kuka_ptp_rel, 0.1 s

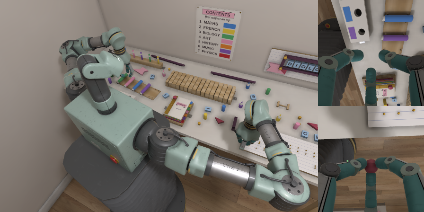R joints 74 82 -75 124 -128 110 -61, 349 -413 136, -1 -1 -100, -39 -92 1, 17, tips 0 -16 146, 15 8 146, -14 8 146. L joints 84 64 -68 129 -130 131 48, 369 301 215, 0 0 -100, 85 52 0, 29, tips 0 23 147, 19 -11 147, -20 -11 147. Torso joints 365. Base. Camera -193 -453 996, 46 44 -77, 59 -80 -10

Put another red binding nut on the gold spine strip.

R: PTP_REL {A1 0.50, A2 -3.15, A3 -0.45, A4 1.21, A5 -0.79, A6 0.90, A7 -0.35}
R: GRIP(1.2)
L: GRIP(29.8)
